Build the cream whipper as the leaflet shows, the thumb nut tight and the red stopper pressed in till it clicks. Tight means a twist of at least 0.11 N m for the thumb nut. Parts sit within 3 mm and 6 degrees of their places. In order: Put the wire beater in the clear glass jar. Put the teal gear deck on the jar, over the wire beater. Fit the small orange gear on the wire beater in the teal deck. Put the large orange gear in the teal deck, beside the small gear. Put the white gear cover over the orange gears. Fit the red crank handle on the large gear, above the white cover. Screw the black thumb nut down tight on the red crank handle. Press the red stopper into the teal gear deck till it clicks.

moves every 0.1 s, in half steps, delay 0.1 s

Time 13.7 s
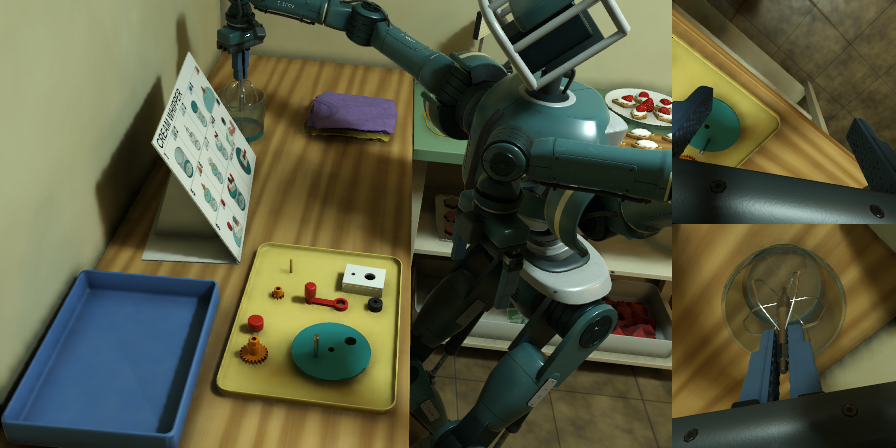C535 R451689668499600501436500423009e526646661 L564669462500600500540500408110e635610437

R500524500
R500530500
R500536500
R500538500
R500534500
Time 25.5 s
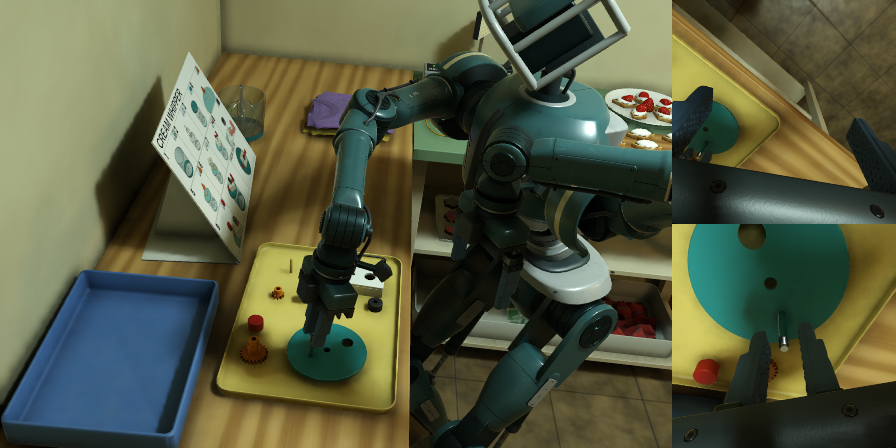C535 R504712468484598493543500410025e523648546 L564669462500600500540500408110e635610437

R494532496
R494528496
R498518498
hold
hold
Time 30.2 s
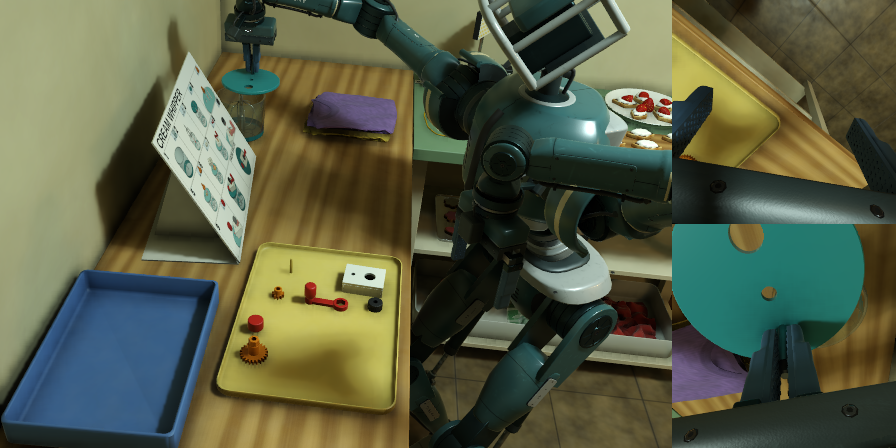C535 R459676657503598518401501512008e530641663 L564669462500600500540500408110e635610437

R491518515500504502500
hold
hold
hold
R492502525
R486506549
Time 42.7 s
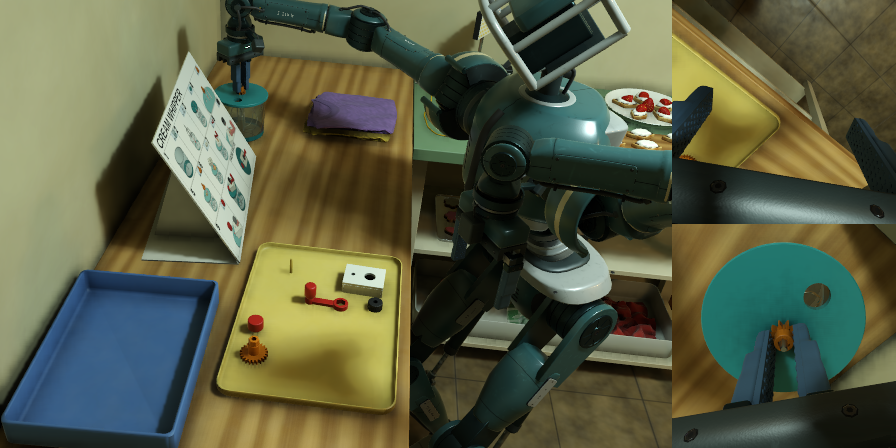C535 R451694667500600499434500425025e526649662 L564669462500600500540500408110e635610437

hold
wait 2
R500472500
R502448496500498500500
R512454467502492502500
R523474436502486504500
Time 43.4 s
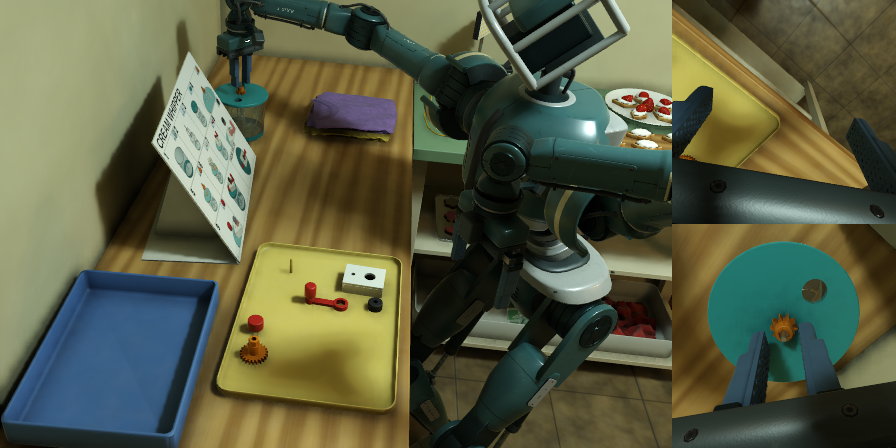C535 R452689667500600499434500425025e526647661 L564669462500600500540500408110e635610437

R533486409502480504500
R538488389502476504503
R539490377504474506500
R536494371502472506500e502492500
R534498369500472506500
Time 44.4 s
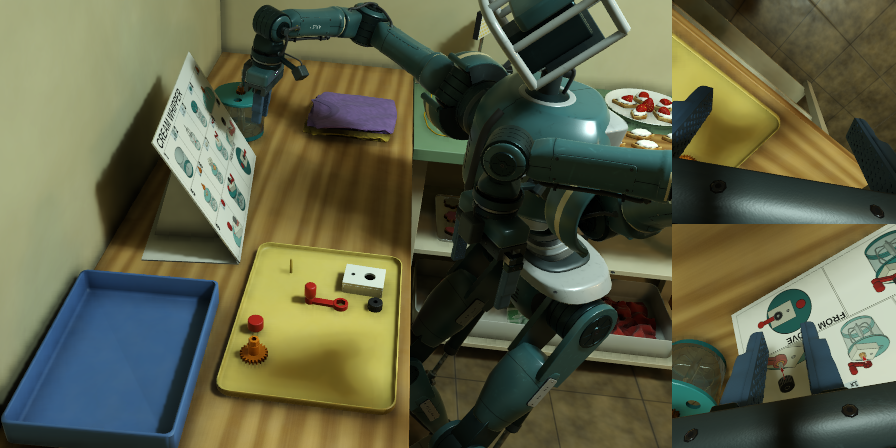C535 R470685603488599503477500403031e523643658 L564669462500600500540500408110e635610437

R526512366500472506500e451466436
R526516366498472506503e450470426
R524516364498472506500e450474418
R522518364498472506500e451478407
R520520366498472506500e456482401
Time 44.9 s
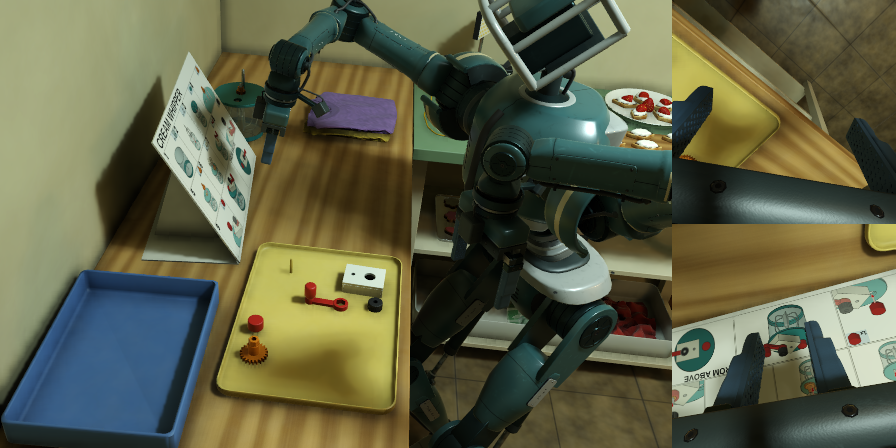C535 R477689567482598500502501400034e509635636 L564669462500600500540500408110e635610437

R518520366498472506500e462490395
R518520364496472506500e470494390
R516522364496472506500e477498387
R514524365496472506500
R512526365496472506500
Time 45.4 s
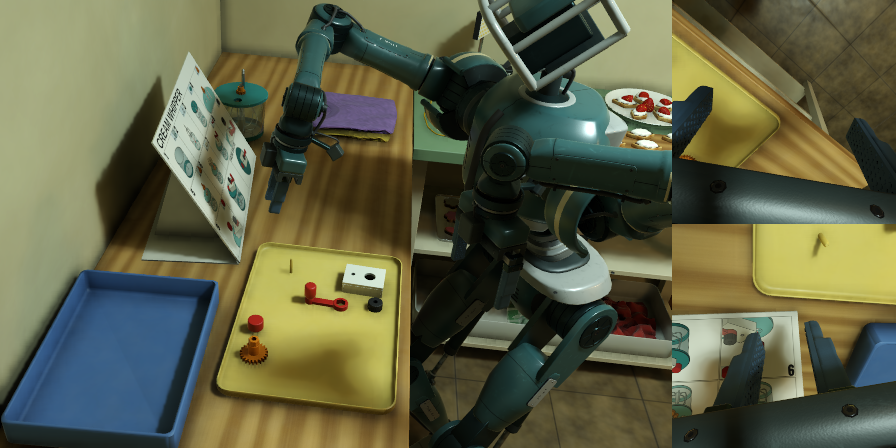C535 R482694535477597494526500403034e502633613 L564669462500600500540500408110e635611437

R510528365496472506500
R508528365497472508500
R504530365494472506500
R498532368494474506500
R491534380496476506500
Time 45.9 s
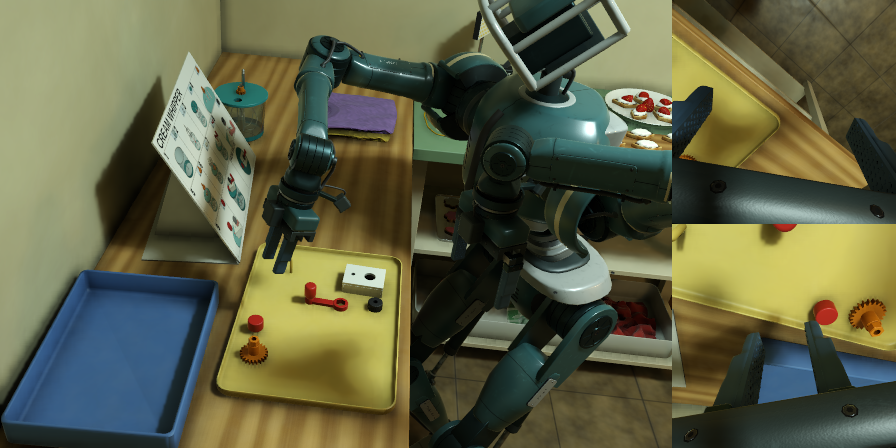C535 R485701498475596486550500413034e503639581 L564669462500600500540500408110e635610437

R488532399496478506500
R486526425496484504500
R488518449496488504500
R490510473
hold
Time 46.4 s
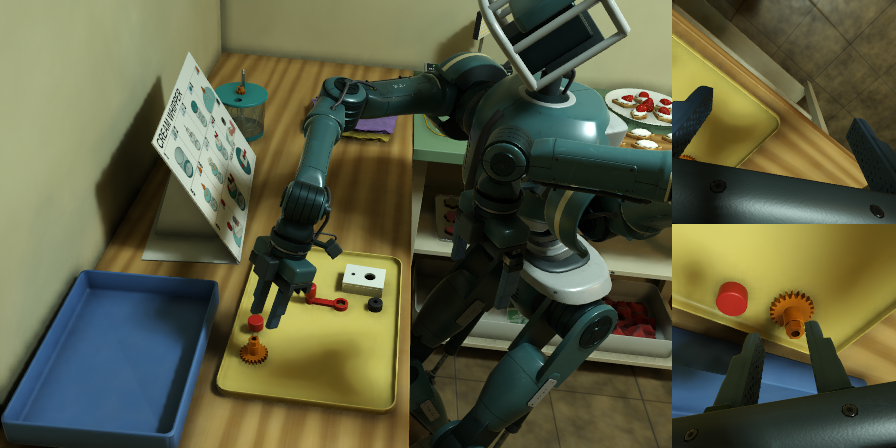C535 R483709473474594478565500424034e512650559 L564669462500600500540500408110e635610437

hold
hold
hold
R495514492
R491528487
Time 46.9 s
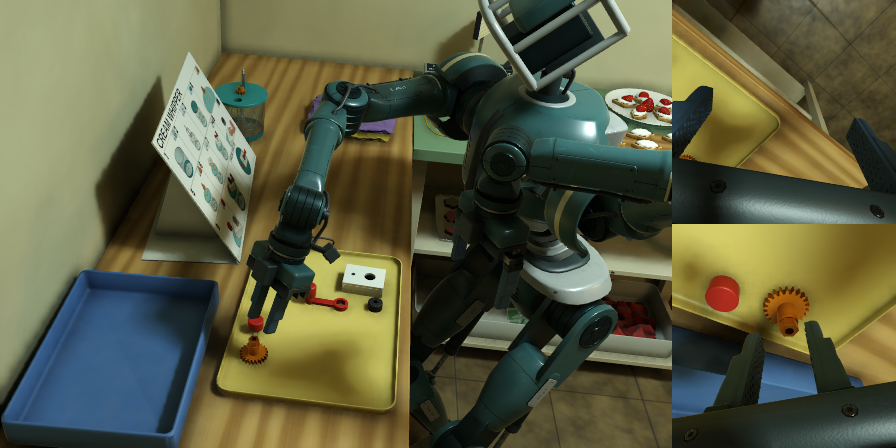C535 R482709473474594478565500424034e512650558 L564669462500600500540500408110e635611437

R491536487500500498500
R491536491
R491532493
R491528493
R496516494
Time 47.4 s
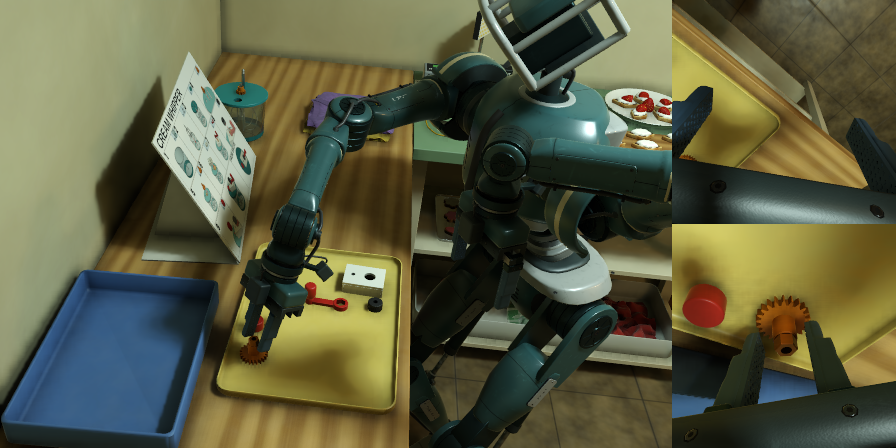C535 R480718470474594478565500424034e515656554 L564669462500600500540500408110e635611437

R498506498
hold
R500500500500500500466
hold
hold
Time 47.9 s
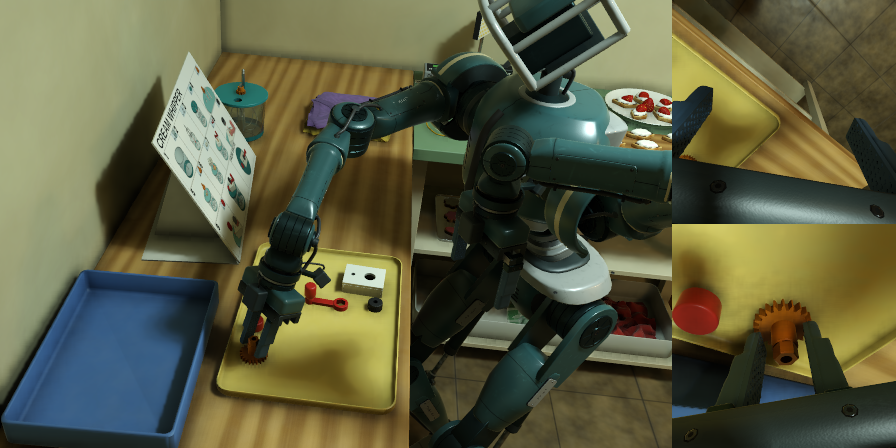C535 R480720469474594478565500424028e516658553 L564669462500600500540500408110e635611437

hold
hold
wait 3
R500476500
R500450504
R496438522500508500500
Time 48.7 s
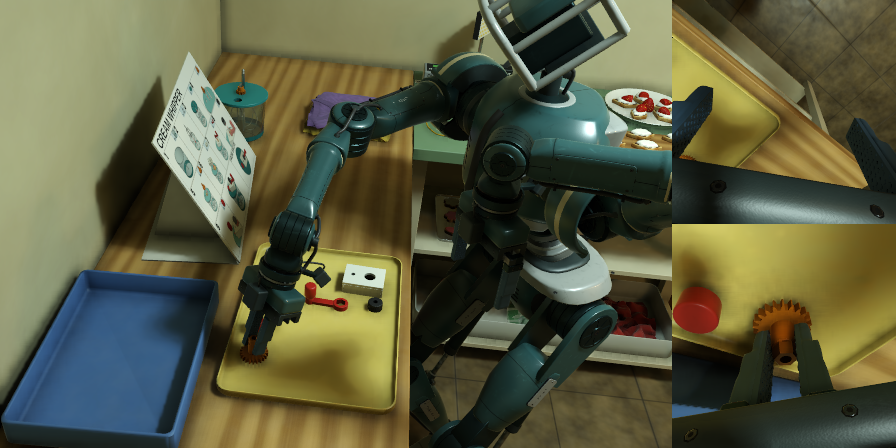C535 R480716469474594477565499424019e515655554 L564669462500600500540500408110e635611437

R493436543500518500500
R489426565500528500500
R488416581500534500500
R485416595500536500500e474428580
R484422608500536498500
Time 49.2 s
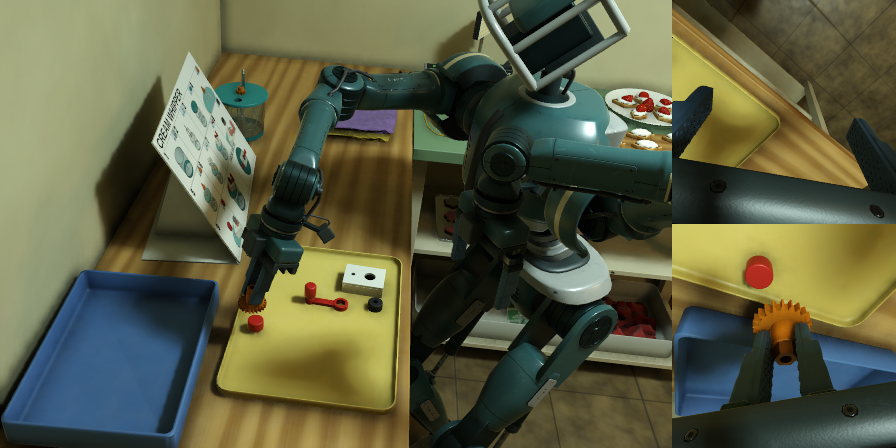C535 R477699482470594483549500413019e508643566 L564669462500600500540500408110e635611437

R483432616502538498500
R483442620502538498500
R483448622502538500500
R481454626500538500500
R482460630500538498500
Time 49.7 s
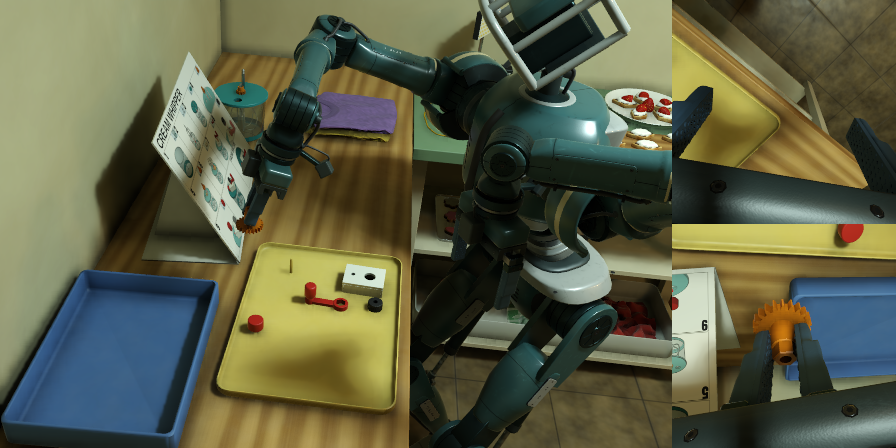C535 R473681513466594494517500401019e504628591 L564669462500600500540500408110e635610437

R482466632502538498500
R482472632502538498500e515484593
R482476632502538500500
R482478632500538500500
R482482632500538498500
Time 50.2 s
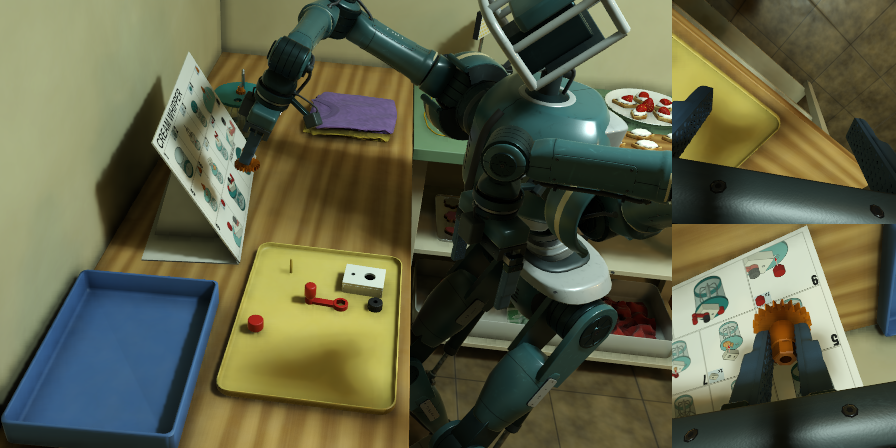C535 R468672548466594506482499402019e507624618 L564669462500600500540500408110e635610437

R482484634502538498500
R482486634502538500500e532510578
R482490632502538500500
R484494632502536500500
R484496634500536500500
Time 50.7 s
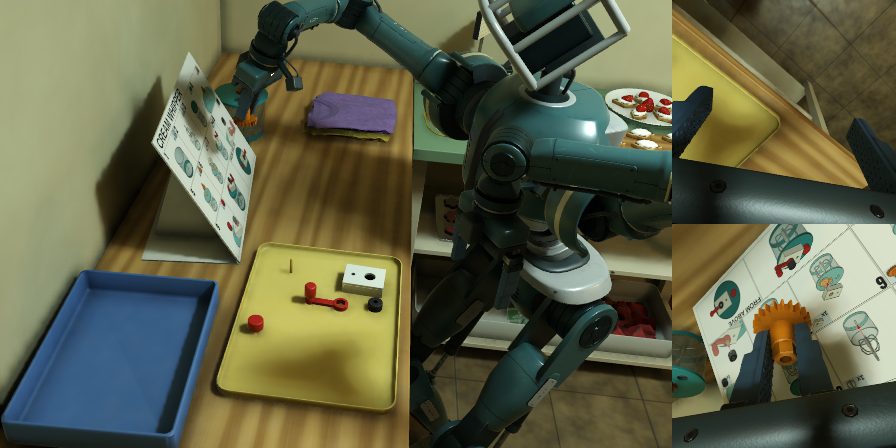C535 R463667584471594517449500414019e515628641 L564669462500600500540500408110e635610437

R484498634500538500500
R484500632502538500500
R484502632502538500500e529524542
R484504632500536500500e529522538
R484508632500536500500e524522530
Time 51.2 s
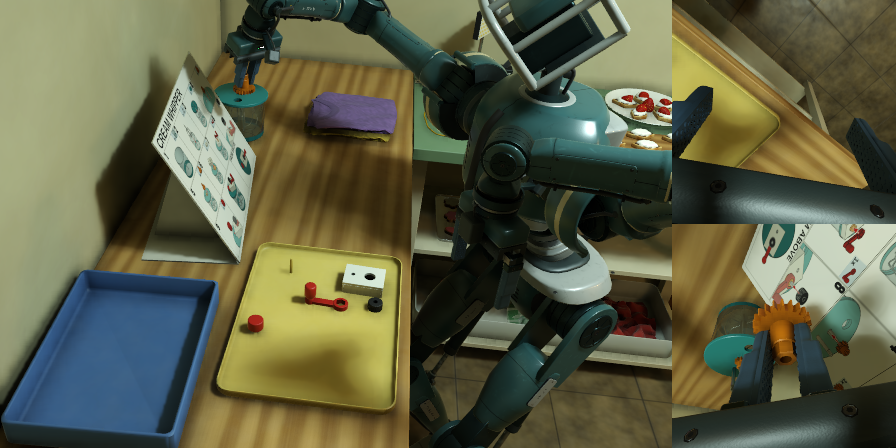C535 R458667624480594527420500440019e525637658 L564669462500600500540500408110e635610437

R484512630502538500500
R484514630502538500500
R484516628502536500500
R485520623502534500500
R486522607502530500500
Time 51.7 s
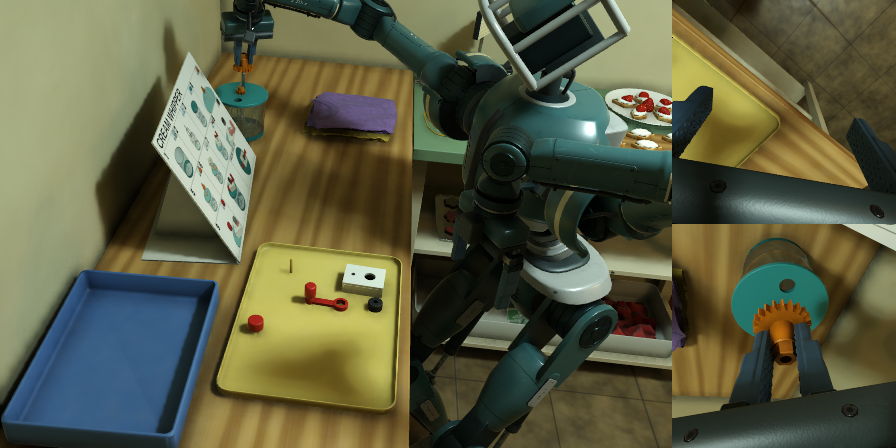C535 R454671659490594532404500470019e528642662 L564669462500600500540500408110e635611437

R489524587502526500500
R490524557502516502500
R494524531500508502500
R497516512
hold
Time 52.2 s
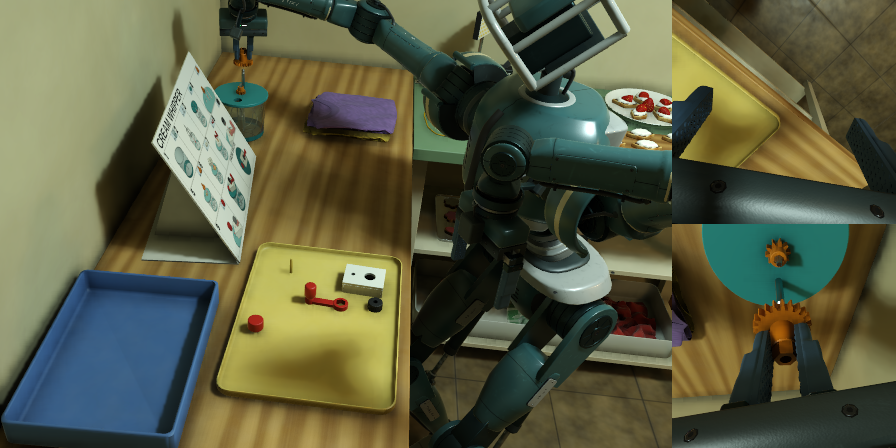C535 R452677676496594533401500487019e528644662 L564669462500600500540500408110e635611437

R500500498502500500500
hold
R500500498500500500500
hold
R498510498
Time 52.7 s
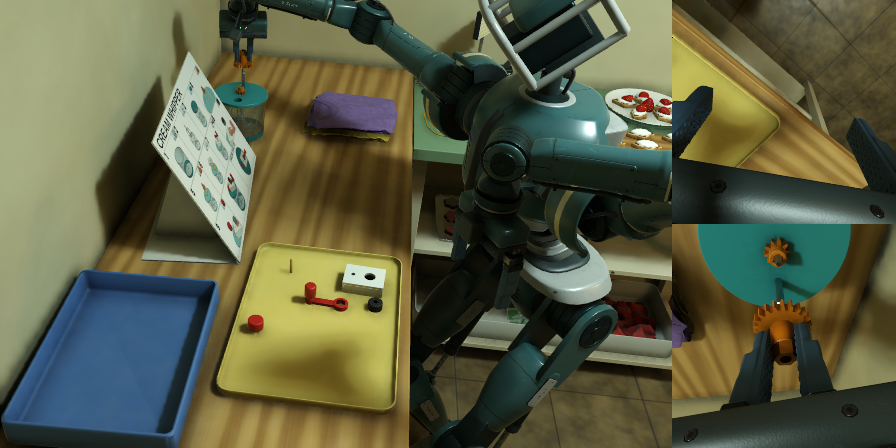C535 R452677676496594534401500487019e528644662 L564669462500600500540500408110e635610437

R500520498
R500528500
R500532500
R500540500
R500542500
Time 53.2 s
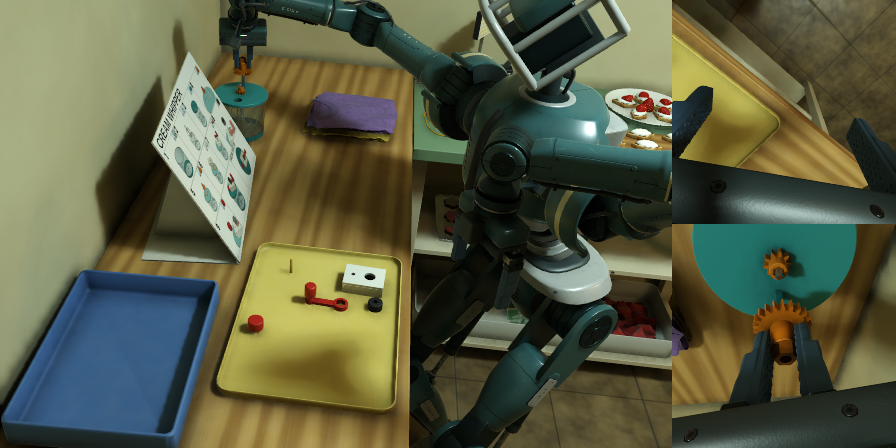C535 R452684676496594534401500487019e528647664 L564669462500600500540500408110e635610437

R500542500
R500536500
R500522500
R500508498
hold
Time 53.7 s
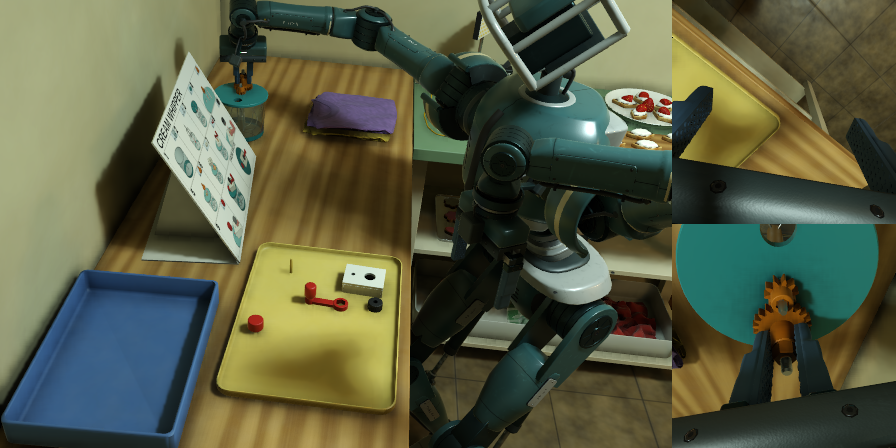C535 R452693676496594534401500487019e529649664 L564669462500600500540500408110e635610437

hold
R500502500500500498511
hold
hold
hold
hold
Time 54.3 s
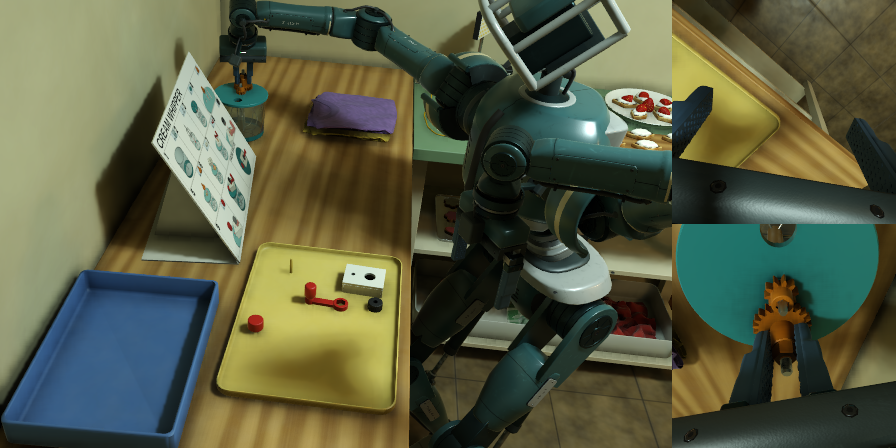C535 R452693676496594534401500488019e529649664 L564669462500600500540500408110e635610437

hold
hold
hold
hold
hold
R500480500e500488498
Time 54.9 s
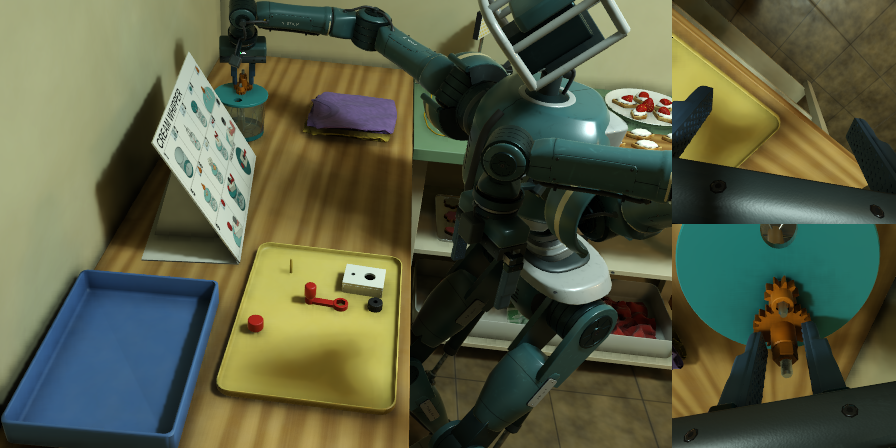C535 R452693676496594534401501487030e529649664 L564669462500600500540500408110e635610437

R500460500
R500444500
R502442496500502500503
R514454471498510500500
R530472442496518500505
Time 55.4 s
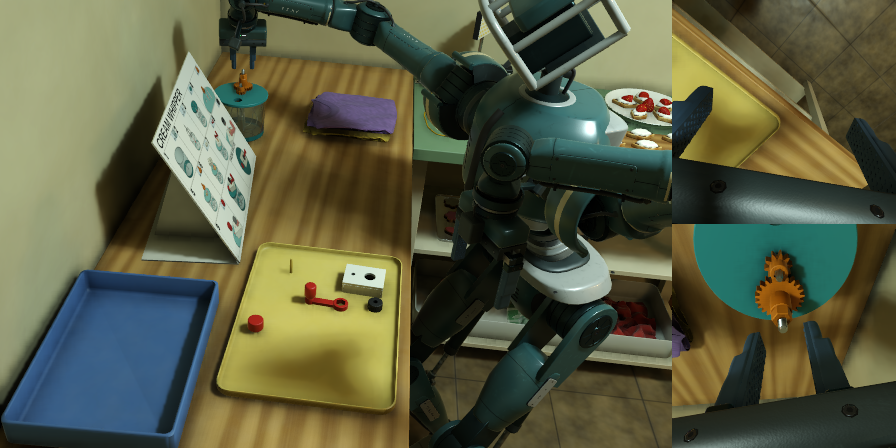C535 R453680674497594533400500491033e528645663 L564669462500600500540500408110e635610437

R544484416494528500500
R552488398492534501505
R556492387492538501500
R559498383492540501506e498486496
R559504379492540501500e498480494
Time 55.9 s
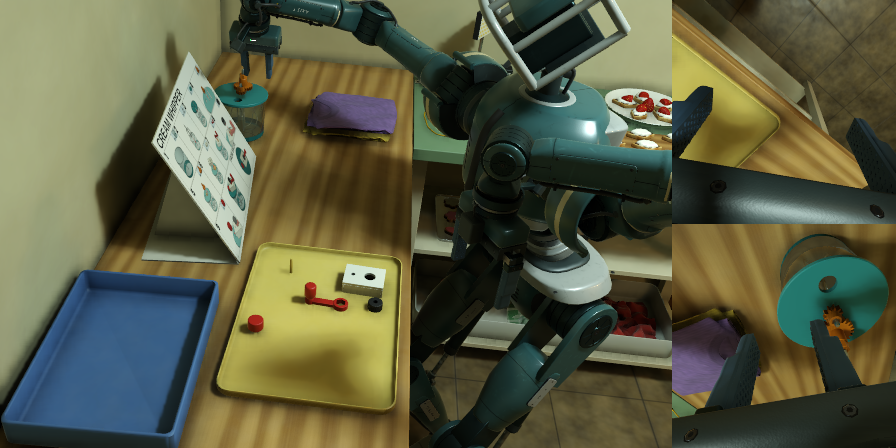C535 R467677647505596527402499521049e530644664 L564669462500600500540500408110e635610437

R559506379492540501505e493482490
R559512379492540501500e487488487
R559514379490540503505e485484483
R559516379490540503500
R559516379492540503505
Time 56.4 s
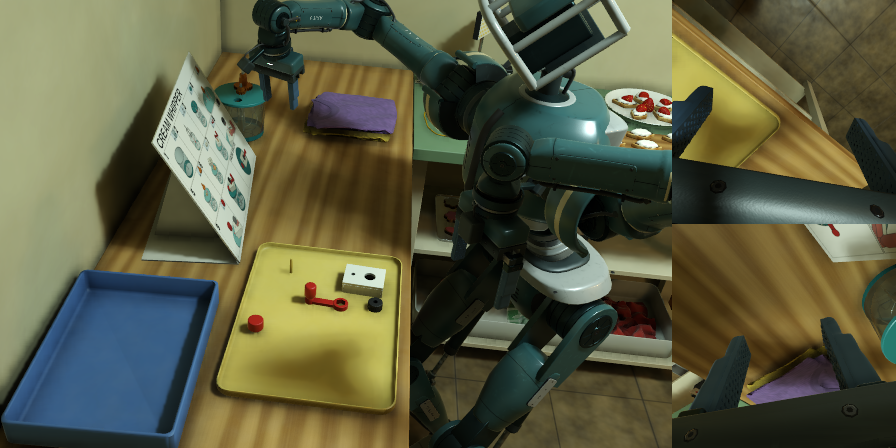C535 R481679618510598519415499552059e527641661 L564669462500600500540500408110e635610437

R557520379492540503500
R557522379492540505506
R557524379492540505500e471468456
R557524379492540505500e468462446
R555526381492540505500e465466436
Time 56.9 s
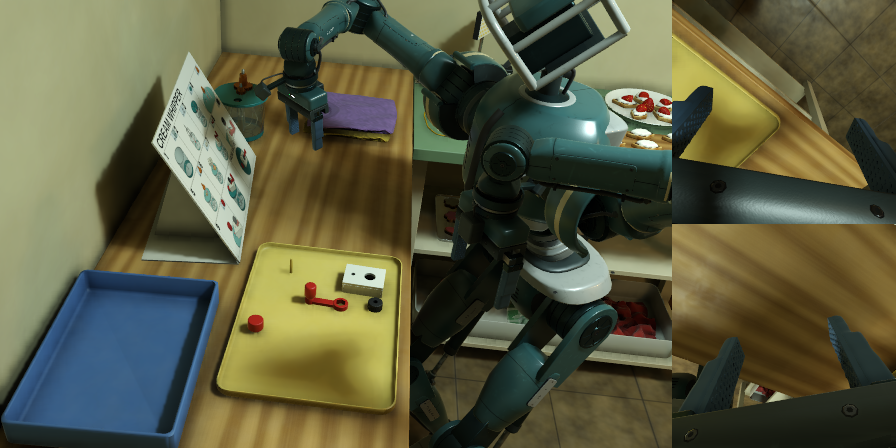C535 R498685583511599509442499581070e518632649 L564669462500600500540500408110e635610437

R555530381492540505504e464466426
R555532381494540504500
R555534381494540506500
R555536381494540506500
R553538384494540506500e479472383
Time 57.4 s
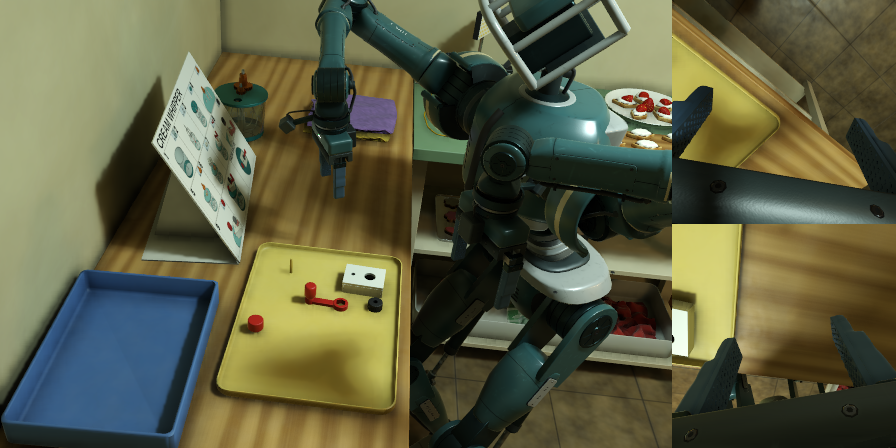C535 R513694552507600503475499597074e509624624 L564669462500600500540500408110e635610437

R552544386496538506500e487476375
R550548392496538506500e494486372
R545548404496536504500
R538546419498530504500
R527540438498522504500
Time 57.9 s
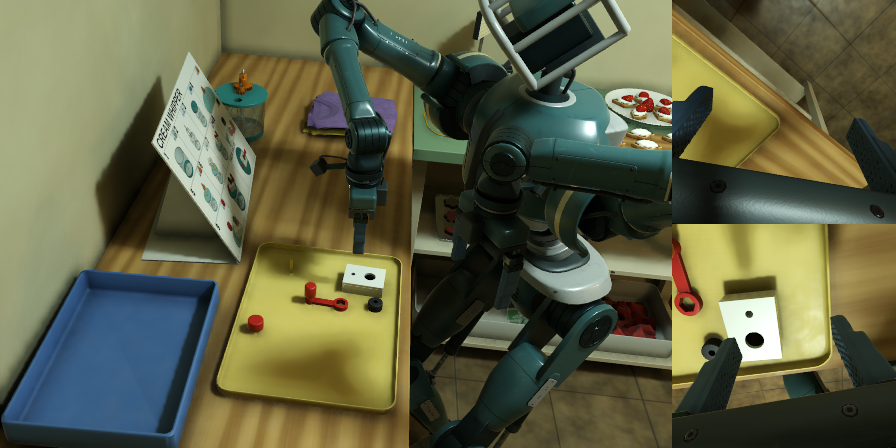C535 R524705528502600501506499600074e507620598 L564669462500600500540500408110e635610437

R521530458498516502500
R510516479
hold
hold
hold
R498516498500502500500
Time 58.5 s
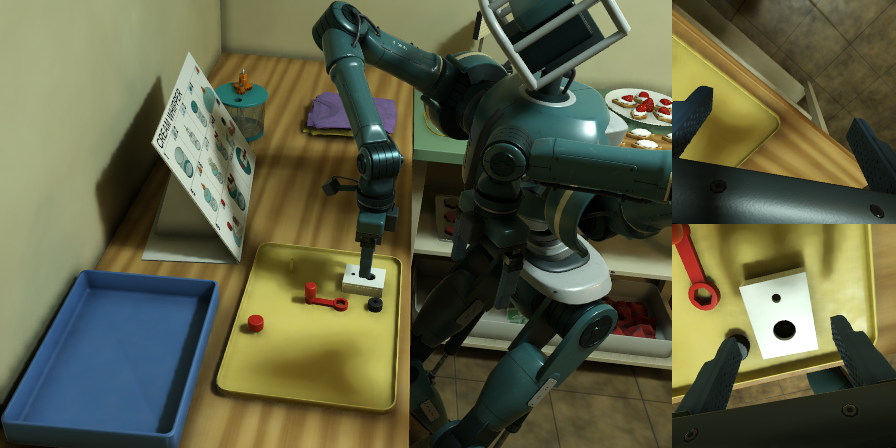C535 R528710520500600500515500599074e509622585 L564669462500600500540500408110e635610437

R498534496
R498540496
R498536498
R500532500
R500526500
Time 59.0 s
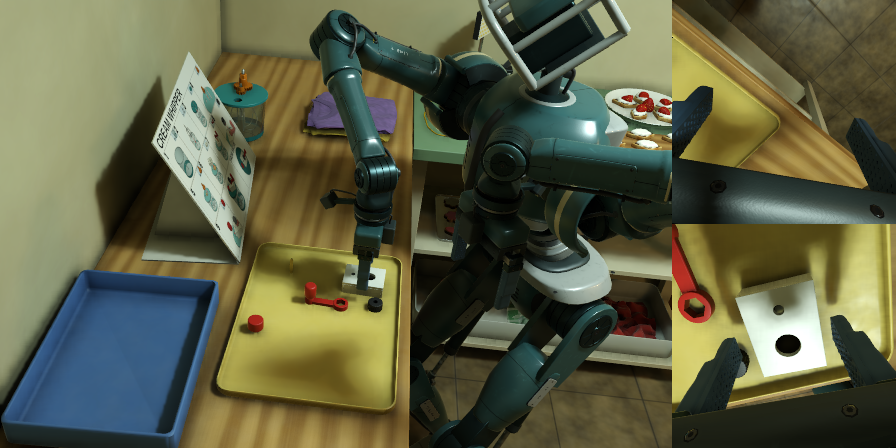C535 R527719519500600500516500599074e507626582 L564669462500600500540500408110e635610437

R500516500
R500506500
hold
R500500500500500500460
R500500500500500500460
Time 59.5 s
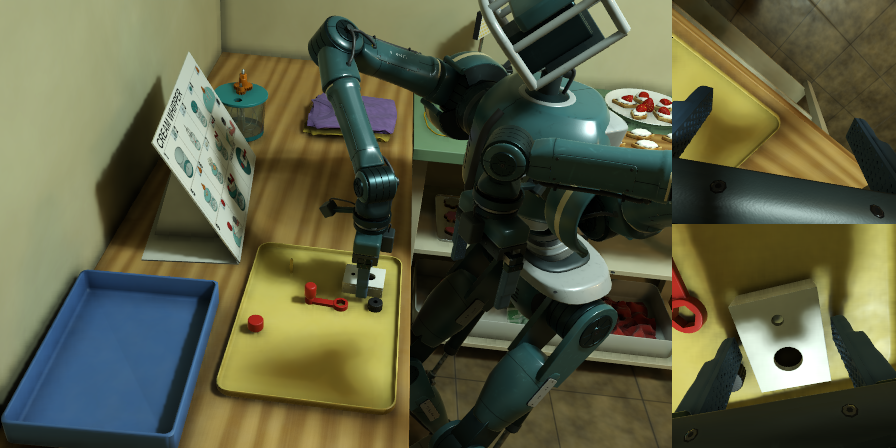C535 R527722519500600500516500599074e507627581 L564669462500600500540500408110e635610437

R500500500500500500460
R500498500500500500460
R500498500500500500490
R500500500500500500490
R500500500500500500490
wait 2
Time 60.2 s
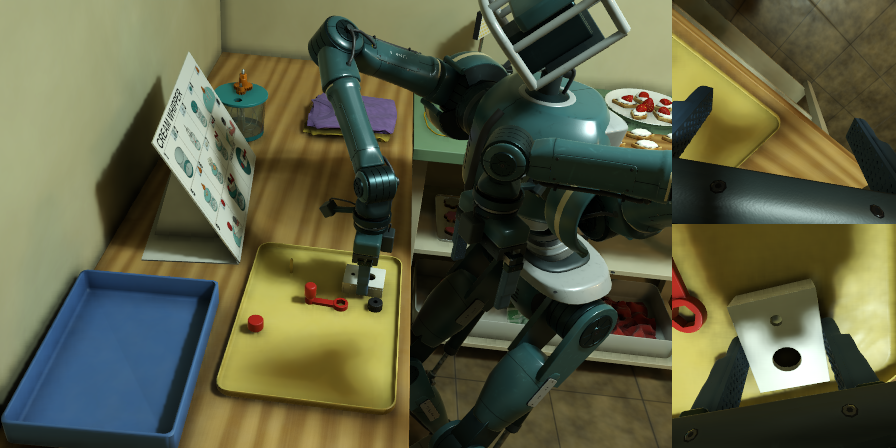C535 R527721519500600500516500599057e507627581 L564669462500600500540500408110e635610437

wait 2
R500476500
R498452504
R490440523500492500500
R479440544500482500500
R467434567500474500500
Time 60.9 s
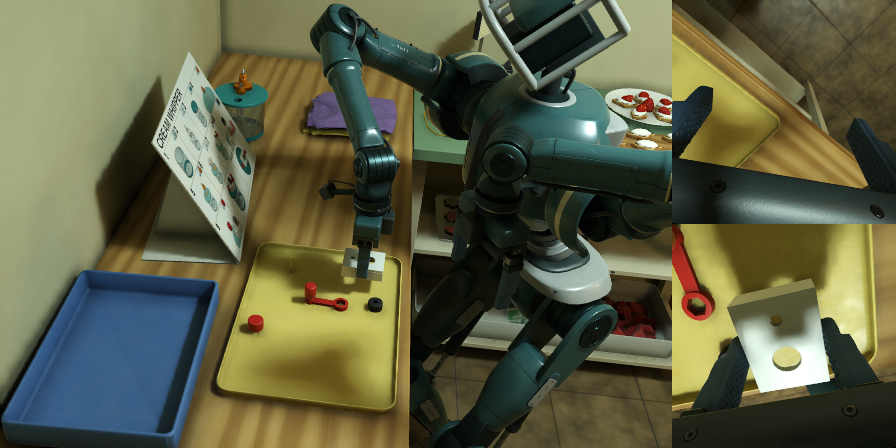C535 R526711523500600500512500599057e508623586 L564669462500600500540500408110e635610437

R458428583500468500500
R453428598500466500500e512486627
R448434606502464500500e520496631
R446444610502464500500e524512631
R444450613502464502500e530526626
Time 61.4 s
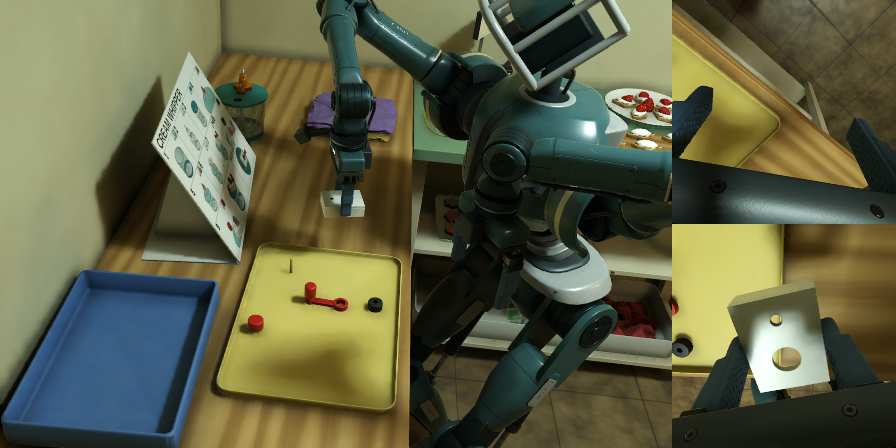C535 R512691550500600499478501598057e511620625 L564669462500600500540500408110e635610437

R444456615502466502500e537534618
R443460617502466500500e542540607
R441464619502464500500
R441468619502464502500
R441470621502464502500
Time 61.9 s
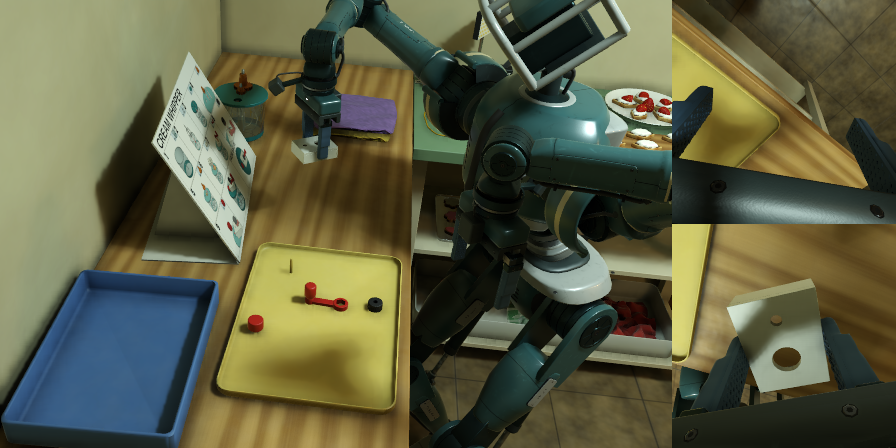C535 R499681578500600499450501587057e520629649 L564669462500600500540500408110e635610437

R441472621502466500500
R439476621502466500500
R439480621504464502500e531534534
R439484623504464502500e526526526
R439484623502466500500e519520519
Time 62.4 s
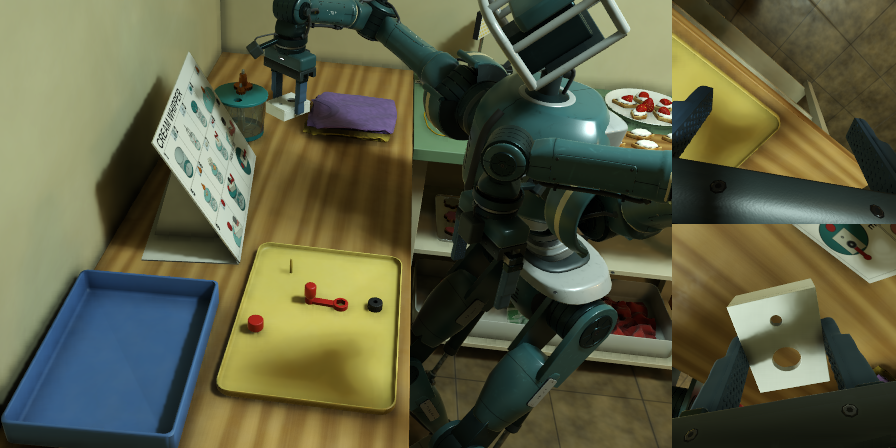C535 R481674614500600499422501563057e531644665 L564669462500600500540500408110e635610437

R439488623502466500500e513514511
R439492623502464502500e506506506
R439496623502464502500
R439498625502464500500
R439504623504464500500
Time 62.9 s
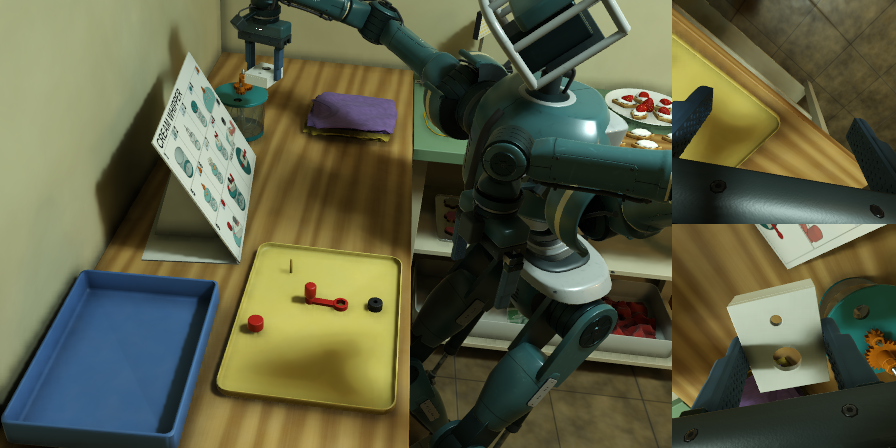C535 R467672643501600498407501537057e533646667 L564669462500600500540500408110e635610437

R441510619504466500500
R448516606504470502500
R456520588502474502500
R468524559502482502500
R480526532
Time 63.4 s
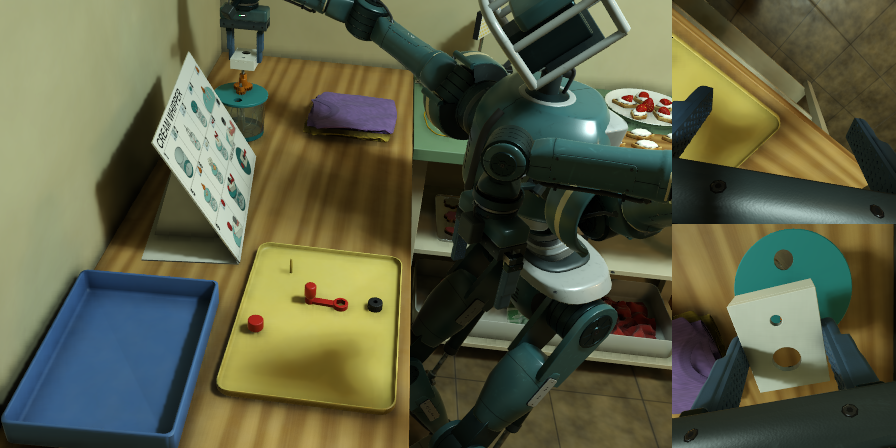C535 R454676671501600498401501510057e526641660 L564669462500600500540500408110e635610437

R491518513504496500500
R498506504502498500500
hold
hold
R498512500500502500500
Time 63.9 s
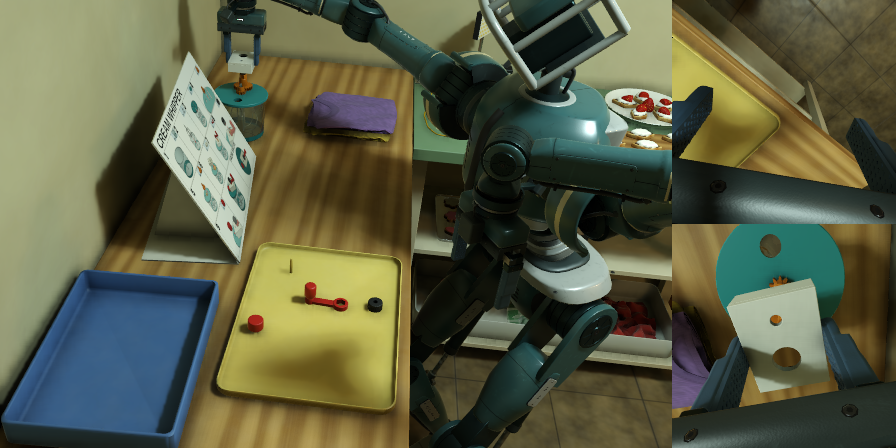C535 R452679673501600500400501507057e523641658 L564669462500600500540500408110e635610437

R498522500
R500528500
R500528498
R500536500
R500542500
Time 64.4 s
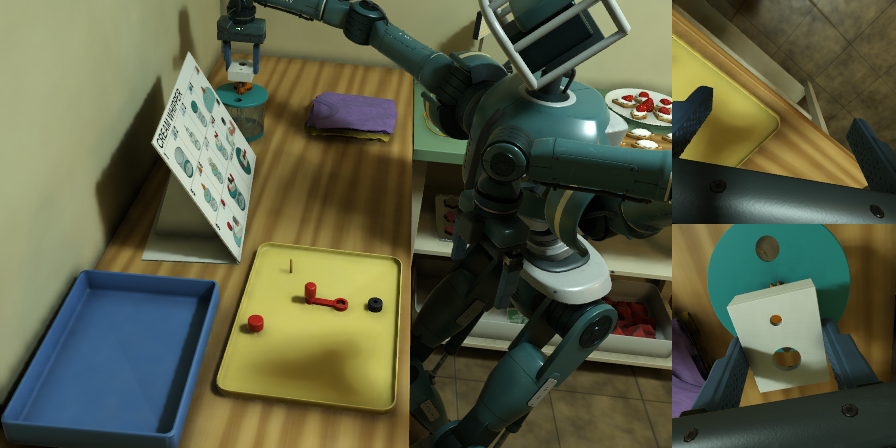C535 R452685673501600500400501508057e524644660 L564669462500600500540500408110e635610437

R500544500
R500538498498500500500
R500522500
hold
hold
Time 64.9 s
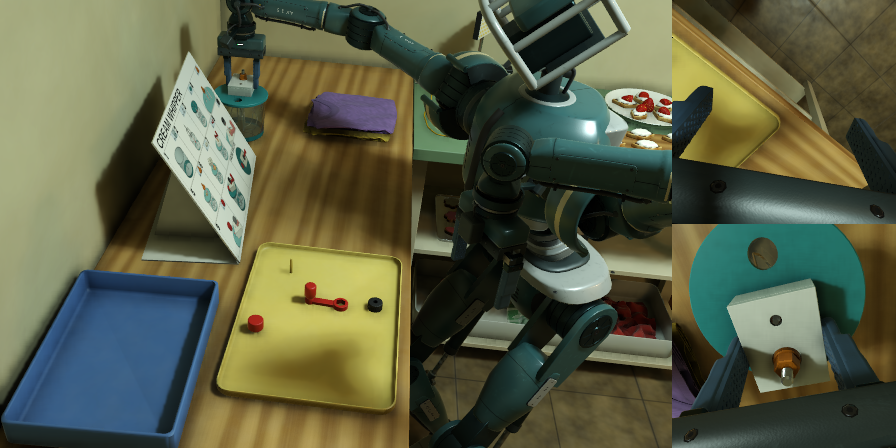C535 R452694673501600499400501508057e525647661 L564669462500600500540500408110e635610437

hold
R500502500500500500511
hold
hold
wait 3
R500470500e498482494
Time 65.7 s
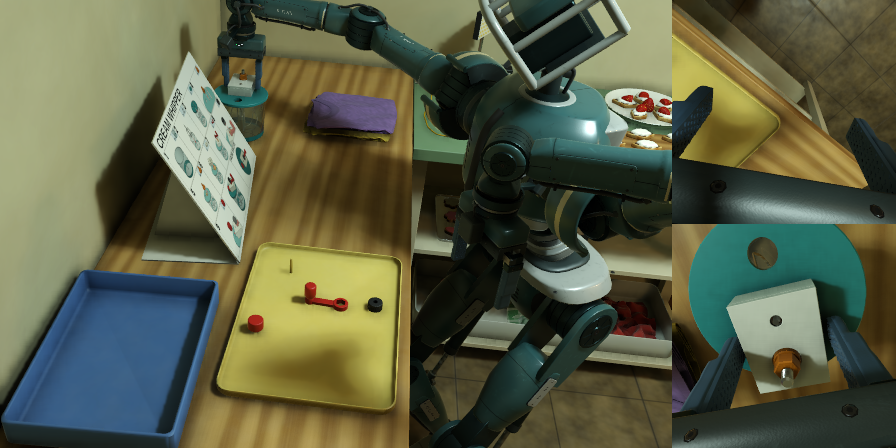C535 R452695673501600499400501508068e525647661 L564669462500600500540500408110e635610437

R502444496
R512448469500496500497
R523470438500490500495
R533480409500484500500
R542482389500482500497
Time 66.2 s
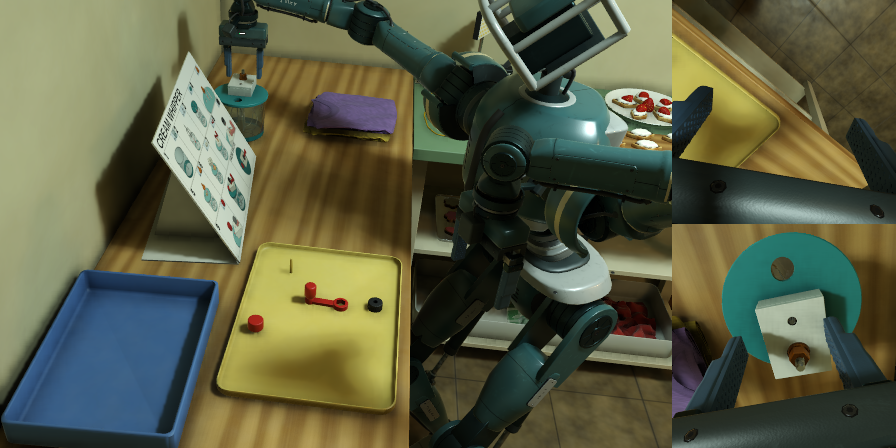C535 R455685664501600499400501503063e530646664 L564669462500600500540500408110e635610437

R547488376500482500500
R549494374500482500497
R549498374500480500500
R548502372498480500497e491488493
R548506370498480498500e485476485
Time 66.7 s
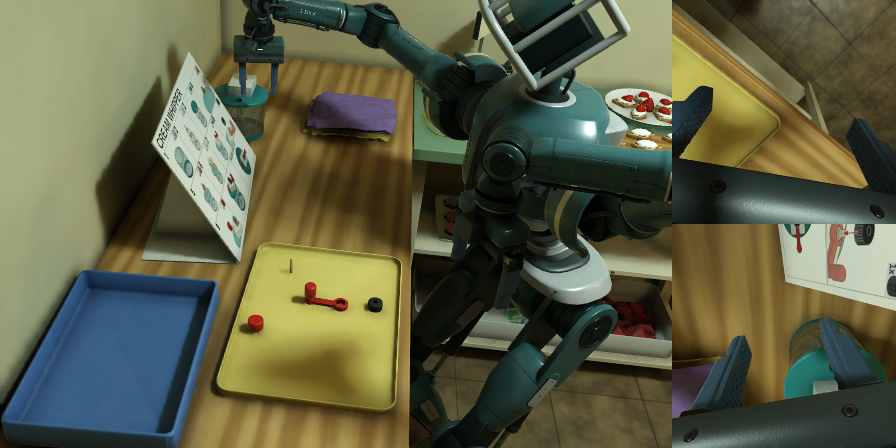C535 R468682631500600501401500485054e531647666 L564669462500600500540500408110e635610437

R548508370498480498497
R548510370498480498500
R550512372498480500497
R550514372498480500500e460460451
R548516370498480498497
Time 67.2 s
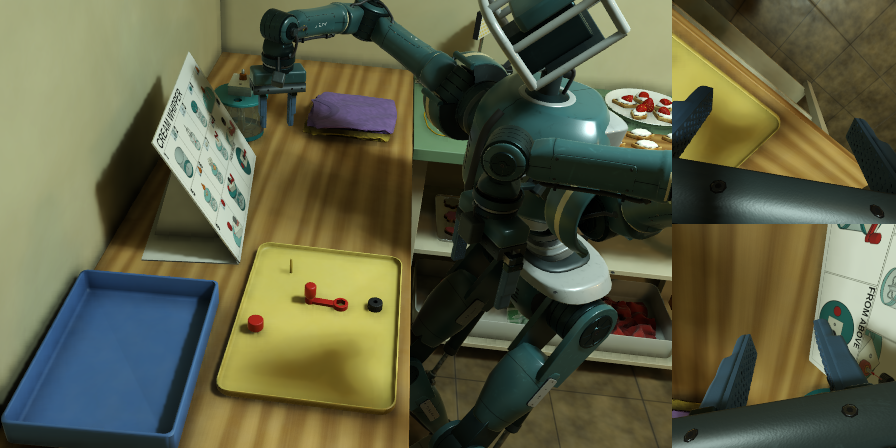C535 R480684600500600501405500469048e525641659 L564669462500600500540500408110e635610437

R546516370498480498500
R548520372498480498500
R548522372498478500500e453464405
R548524370498478500500e456466395
R548526370498480498500e459476387
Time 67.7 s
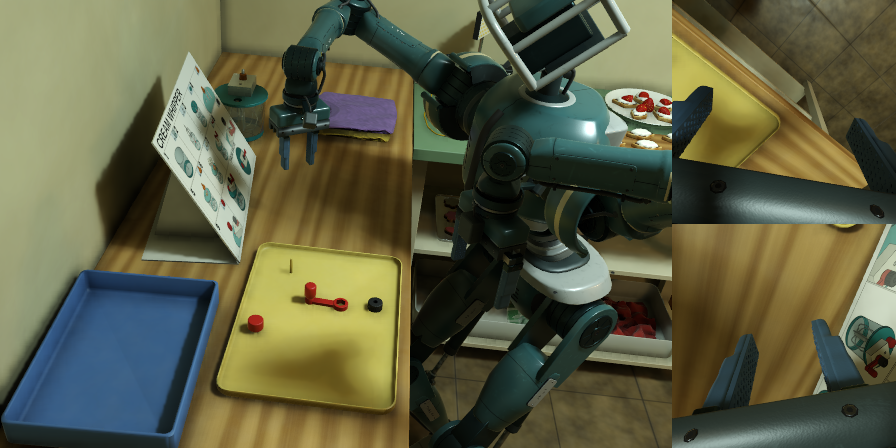C535 R494690563500600501414500449045e510628633 L564669462500600500540500408110e635610437

R548530372498480498497
R547534374498480500500
R547536374498480500500
R547540374498480500500e490510368
R547544376498480500500e500516372
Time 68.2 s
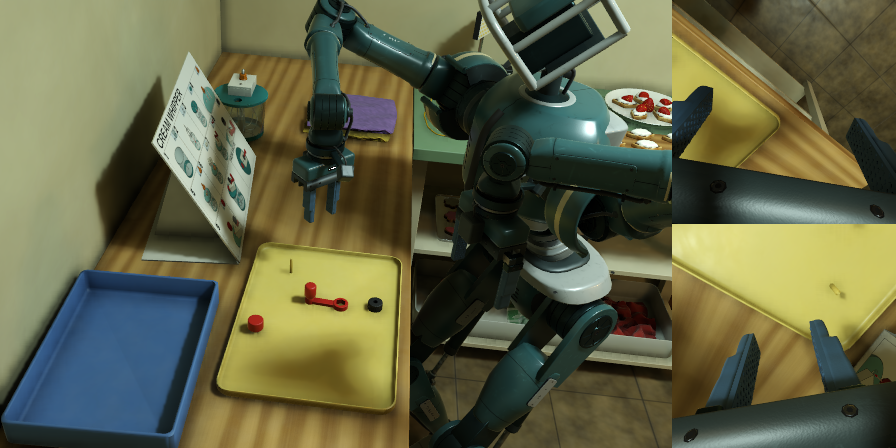C535 R507698530500600501425500434042e504628600 L564669462500600500540500408110e635610437

R542548391498482498500e505528385
R535548407498484498500e511530403
R525538430498488500500e511528427
R518528450498492500500e508522451
R510516473
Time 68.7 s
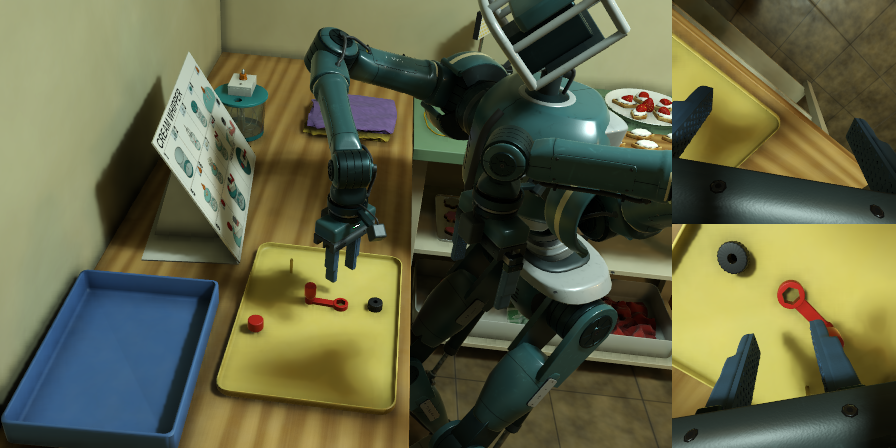C535 R516708507500600501434500425042e506633579 L564669462500600500540500408110e635610437

hold
hold
hold
R500520500
R500538498
